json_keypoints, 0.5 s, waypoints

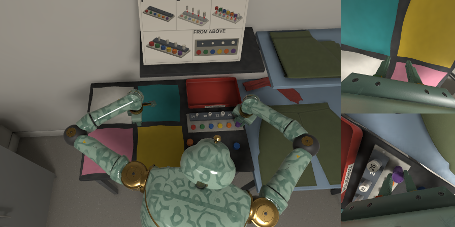R 588 -162 49, 0 0 -100, -45 -89 0, 30. L 439 356 97, 0 0 -100, -95 -31 0, 43. Base. Camera -35 61 1197, 45 12 -89, 26 -96 0
{"right": {"points": [587.4, -162.2, 168.7, 599.1, -139.6, 48.8, 576.6, -184.0, 48.6]}, "left": {"points": [438.6, 355.7, 216.7, 408.8, 346.2, 96.7, 468.5, 365.6, 96.7]}, "base": [0.0, 0.0, 0.000]}

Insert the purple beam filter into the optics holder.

{"right": {"points": [587.6, -164.0, 166.7, 599.6, -141.7, 46.8, 577.1, -185.7, 46.6]}, "left": {"points": [438.7, 356.1, 216.6, 408.9, 346.4, 96.6, 468.5, 366.1, 96.6]}, "base": [-0.5, 0.7, 0.000]}
